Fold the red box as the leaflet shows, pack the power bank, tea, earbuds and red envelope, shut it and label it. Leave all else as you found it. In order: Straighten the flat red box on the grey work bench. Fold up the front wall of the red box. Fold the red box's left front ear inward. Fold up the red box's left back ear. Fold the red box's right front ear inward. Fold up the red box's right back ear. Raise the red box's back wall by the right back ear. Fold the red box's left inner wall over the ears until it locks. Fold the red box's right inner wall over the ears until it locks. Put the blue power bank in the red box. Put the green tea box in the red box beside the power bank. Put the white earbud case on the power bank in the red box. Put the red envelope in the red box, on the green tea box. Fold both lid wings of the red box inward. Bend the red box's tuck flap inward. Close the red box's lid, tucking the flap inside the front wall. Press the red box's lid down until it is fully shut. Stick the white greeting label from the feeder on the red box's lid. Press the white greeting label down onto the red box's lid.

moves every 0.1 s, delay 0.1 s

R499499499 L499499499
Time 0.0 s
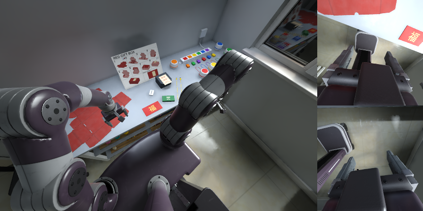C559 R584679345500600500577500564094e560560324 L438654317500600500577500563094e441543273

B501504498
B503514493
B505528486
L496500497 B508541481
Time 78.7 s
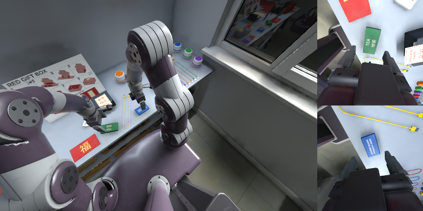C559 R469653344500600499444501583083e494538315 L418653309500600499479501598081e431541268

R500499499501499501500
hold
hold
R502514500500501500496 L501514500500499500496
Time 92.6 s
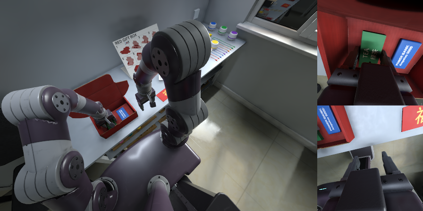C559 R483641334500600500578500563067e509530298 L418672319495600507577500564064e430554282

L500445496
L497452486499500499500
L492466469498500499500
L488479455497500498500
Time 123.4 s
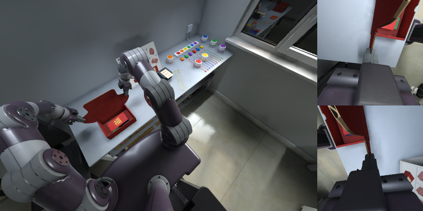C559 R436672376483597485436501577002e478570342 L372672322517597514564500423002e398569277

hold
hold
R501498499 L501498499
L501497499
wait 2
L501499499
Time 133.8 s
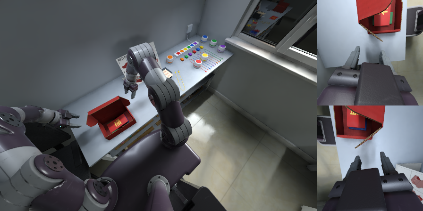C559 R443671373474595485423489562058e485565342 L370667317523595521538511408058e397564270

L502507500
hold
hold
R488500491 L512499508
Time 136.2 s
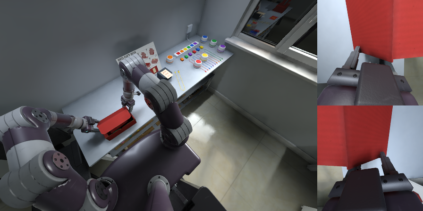C559 R437689352474595485423488562059e475573337 L391688318522595522538512408059e402574278

hold
hold
R507477503
R512456505500501500514
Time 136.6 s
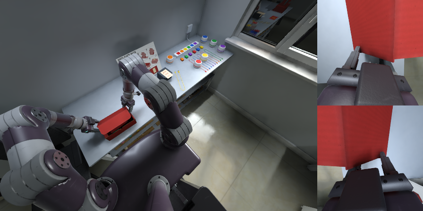C559 R438689352474595485423489562058e475573337 L392688318522595522538512408059e402573279

R514449491500505498500
R512452475499508495500
R504460464498510494500
R493469459498510494500
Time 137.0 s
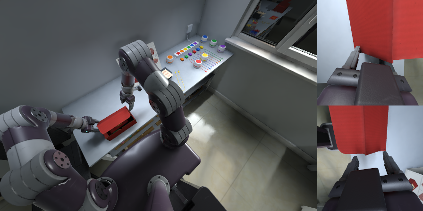C559 R442668347476596487428491569072e482555329 L391688318522595522538512408058e401573279

R478482458498508495500
R465494460498506496500
R460503463498506496500
R464511469498505497500
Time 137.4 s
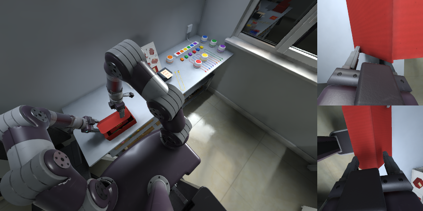C559 R432662330482598488436498577072e478548316 L391688318522595522538512408059e401573279

R478522481499503499500
R492530492
R499521498
hold
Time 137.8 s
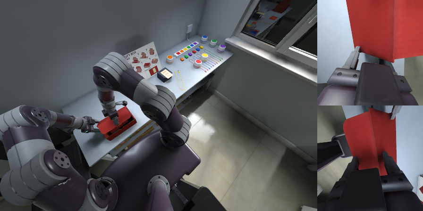C559 R424672323484598488439500579072e468556313 L392689318522595522538512408058e402573279

R501500499
hold
L499497501500500500492
L489488511500499499500
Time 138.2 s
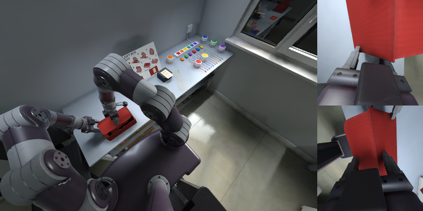C559 R424673323484598488439500579072e467557314 L392689318522595522538512408058e402573279

L478479523499496497500
L477485538499492494500
L484498549499489492500
L500508550499490492500
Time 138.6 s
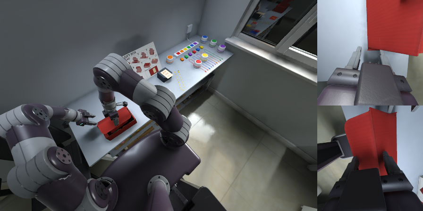C559 R424673323484598488439500579072e467557314 L383683330526594522546508412050e399576281

L516514546500491493500
L528518543500491494500
L534522539500493495500
L530528529501495497500
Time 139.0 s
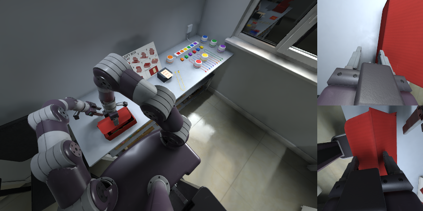C559 R424673323484598488439500579072e467557313 L390690350533591524558500419050e401591290

L522531518
L515521505
L511507495
L506500493
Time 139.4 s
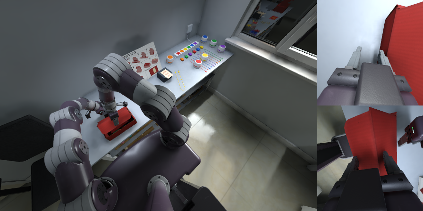C559 R424673323484598488439500579073e467557313 L398700355534591525560500420050e406603295

hold
L501499499
hold
R500501500500500500510
R498510503
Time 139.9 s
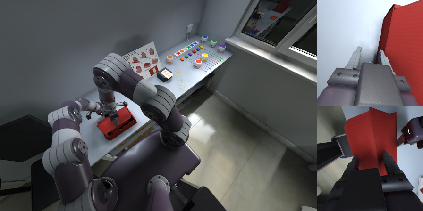C559 R424673323484598488439500579073e467557313 L399700354534591526561500420050e406601295

R495520506500500500514
R494523508
R494521509500500501513
R495518508
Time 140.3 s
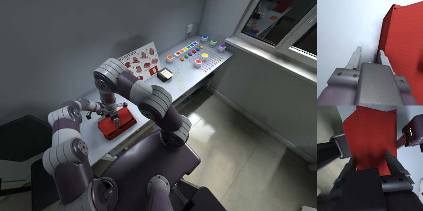C559 R422681326484598487439500579087e463563316 L399700355534591526561500420050e406601295

R496514507500500500496
R497511505
R498510503
R499509502501500501500
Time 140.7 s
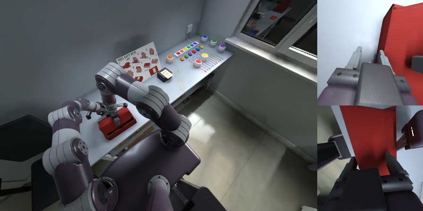C559 R420686328484598487439501579083e460569319 L399700355533591526561500420050e406601296

R500509500501500501505
R501510498500500500500
R502509498
R502507497
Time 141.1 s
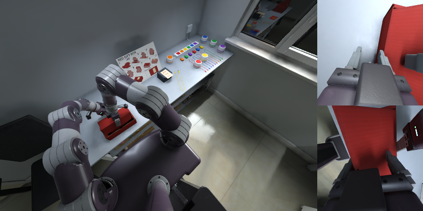C559 R419689329483598489439498579089e459571320 L399700355534591526561500420050e406602295

hold
hold
hold
R501506499
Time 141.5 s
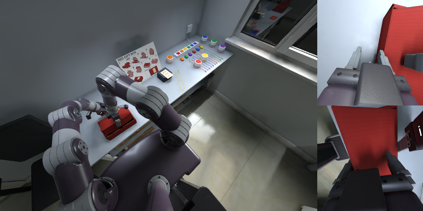C559 R420690328483598489439498579089e459572319 L399700355534591526561500420050e406602295

R500508500 L498496499
R501507499496499497500 L488481494
R503504497493499495505 L476465487499500500500
R505504495492498495500 L471463474497500503500
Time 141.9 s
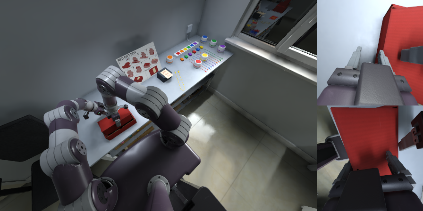C559 R419691329484598488439500579090e458573320 L395695353533591526561500420050e404599295

R506502494492498495500 L471468462495500506500
R504489495495499496500 L475471454494500508500
R502478496498500498500 L480473451493498508540
R493476507504501503500 L490474450493490506540
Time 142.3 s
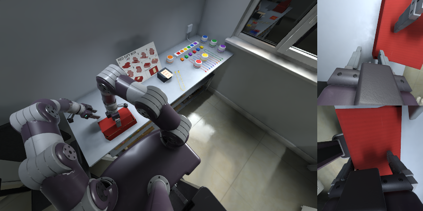C559 R421688327489598481438508578094e459572320 L384682336525595520561501421050e401581286

R489485516508502506500 L500475450492480503540
R491502514508502506500 L509477451492471502500
R495516508506502505500 L516479453492466501500
R499522502 L521480453492464500500
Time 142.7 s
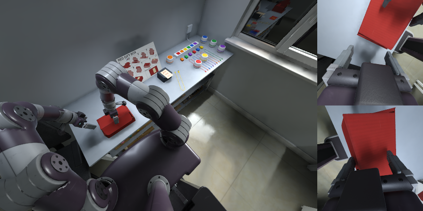C559 R417685332481598491440496580094e461568320 L385671316514598517584497446094e404563275

R503523498 L523480452492463500500
R503522497 L523479452492463500500
R502520498 L523479451492463500500
R501514499 L523480452492463500500
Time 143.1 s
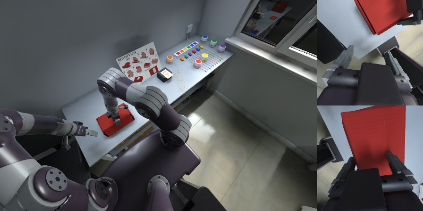C559 R417694332480598493441493580094e458576321 L394663295505599513600495499094e413547263

L523480452492462500500
R501502500 L523479452492462500500
L522481455492465500500
L514488472494478500500
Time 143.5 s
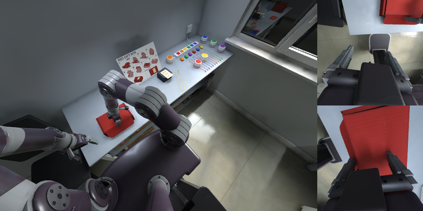C559 R417697332479598493441493580094e457579321 L404654275500600504585498553094e424536251

Re496499503 Le505497494
hold
hold
hold
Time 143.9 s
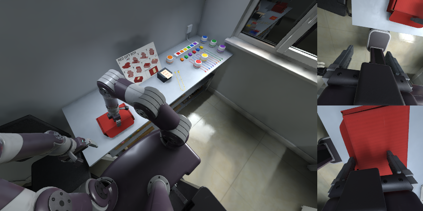C559 R417697332479598494441493580094e457578322 L406652270500600500577500563094e429534246

hold
hold
hold
L501500500
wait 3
R506474500500508499500
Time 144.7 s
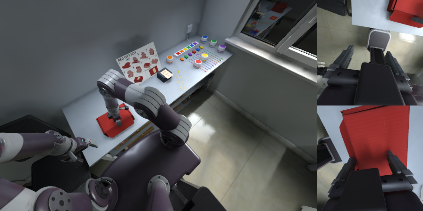C559 R417697332479598494441493580094e456578322 L406652270500600500577500563094e428534246

R514448500500517498500
R526440499500526496500
R539446499499533495500 L502499499
R550457500498536494500
